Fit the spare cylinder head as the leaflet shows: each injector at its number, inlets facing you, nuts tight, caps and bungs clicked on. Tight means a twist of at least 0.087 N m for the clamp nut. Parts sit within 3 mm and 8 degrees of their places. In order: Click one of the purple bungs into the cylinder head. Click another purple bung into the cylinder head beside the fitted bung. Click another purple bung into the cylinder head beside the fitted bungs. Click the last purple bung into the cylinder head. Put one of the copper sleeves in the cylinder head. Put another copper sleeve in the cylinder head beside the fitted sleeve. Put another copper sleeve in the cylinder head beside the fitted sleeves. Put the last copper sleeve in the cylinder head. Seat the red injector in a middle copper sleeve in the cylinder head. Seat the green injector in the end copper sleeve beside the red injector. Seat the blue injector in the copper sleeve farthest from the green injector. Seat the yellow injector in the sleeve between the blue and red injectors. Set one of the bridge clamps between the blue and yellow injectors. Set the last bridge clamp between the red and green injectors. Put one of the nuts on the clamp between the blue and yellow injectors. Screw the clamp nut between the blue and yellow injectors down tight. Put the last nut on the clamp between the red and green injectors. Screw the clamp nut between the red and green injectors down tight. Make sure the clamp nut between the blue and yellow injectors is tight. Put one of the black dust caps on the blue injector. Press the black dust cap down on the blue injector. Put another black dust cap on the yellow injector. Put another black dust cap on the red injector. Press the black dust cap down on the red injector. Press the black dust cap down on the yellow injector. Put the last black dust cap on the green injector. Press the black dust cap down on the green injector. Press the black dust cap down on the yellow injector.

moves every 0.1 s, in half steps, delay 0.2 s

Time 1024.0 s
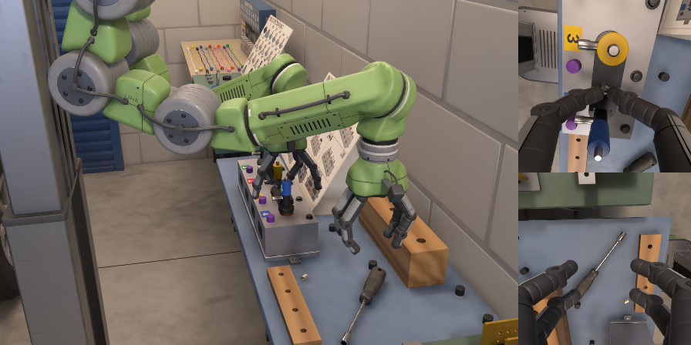C524 R546622453500600500402500482055t518464646i518535646m482536646r482464646e471572465 L514636537500600500588500548003t519510647i518491646m482426647r482574647e445598561

L505514511500420500500
L499524504500464500500
L495518497500524500500
L488512490500576500500t499498500
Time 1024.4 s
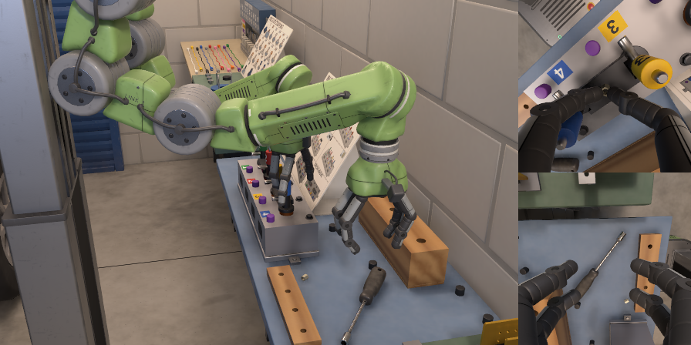C524 R546622453500600500402500482055t518464646i518535646m482536646r482464646e471572465 L516638539500600500546500589006t519511647i518489647m482426647r482574647e446599561

L485504489500600500500t499496499i500504500
L484504491500606500500t498494499i500505500
L482504494500606500500t499492499i500507500
L481504496500606500500t499491498i500508499
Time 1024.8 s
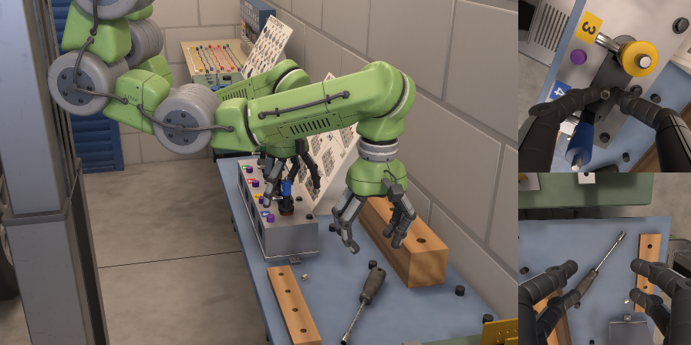C524 R546622453500600500402500482055t518464646i518535646m482536646r482464646e471572465 L514639537500600500590500545007t518511647i518489647m482426647r482574647e444599561

L480506500498606500500t500491497i500510498
L480506504498606500500t500491495i500511496
L481506506500606500500t501491494i500511495
L483504508500600500500
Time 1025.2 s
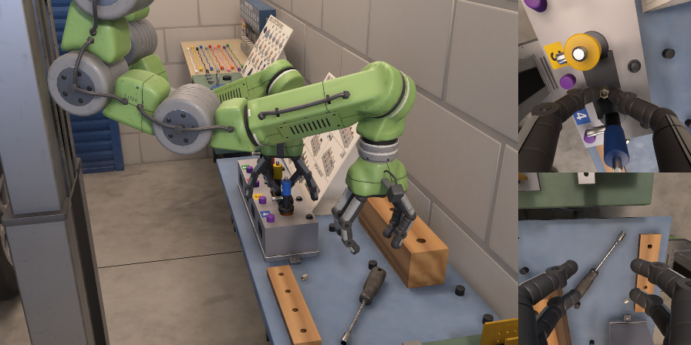C524 R546622453500600500402500482055t518464646i518535646m482536646r482464646e471572465 L511639536500600500598500479005t518510648i518489648m482426647r482574647e442598562

L489490507498560500500
L497478503498510500500
L505478497500450500500t499499500i500502499
L511488493500404500500t499503503i500503499
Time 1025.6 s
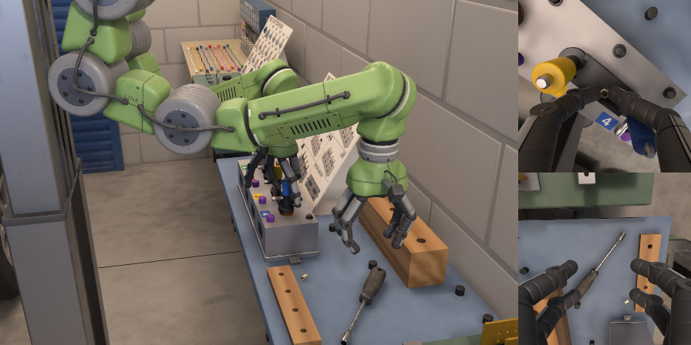C524 R546622453500600500402500482055t518464646i518535646m482536646r482464646e471572465 L509638538500600500573500432006t519510646i518488648m482426647r482574647e439598563

L515498493500384500500t499505503i500499500
L516500498500378500500t500502501i500499500
L515498503500378500500
L516498507500378500500
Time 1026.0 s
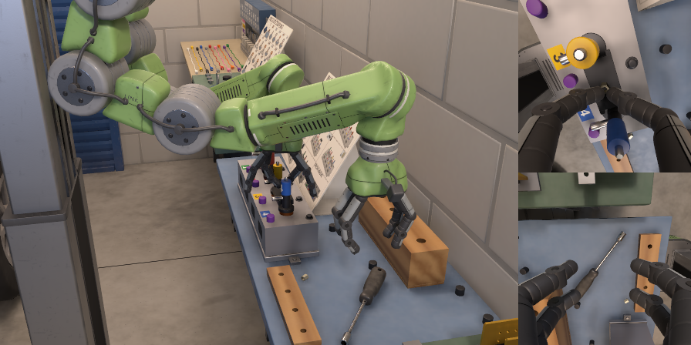C524 R546622453500600500402500482055t518464646i518535646m482536646r482464646e471572465 L512636536500600500600500506002t518510647i518491646m482426647r482574647e443598561

L513500511500380500500
L509500514500388500500
L504498509500428500500
L501498504500472500500
